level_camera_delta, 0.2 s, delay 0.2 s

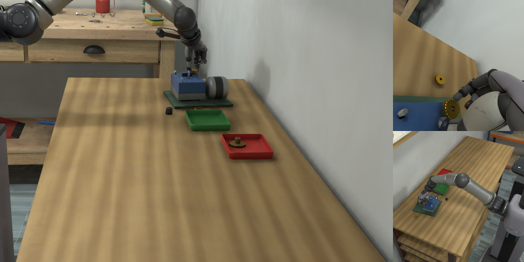R 12 461 1843, 0 100 0, 47 0 88, 18, tips 13 18 104, 12 61 105, 5 37 62, -8 34 55. Base. Camera 549, 1 34 94, 100 -4 0

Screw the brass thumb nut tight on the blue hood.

R499500499500444500501t499499501i500500500m500500501r500500500 B500500500
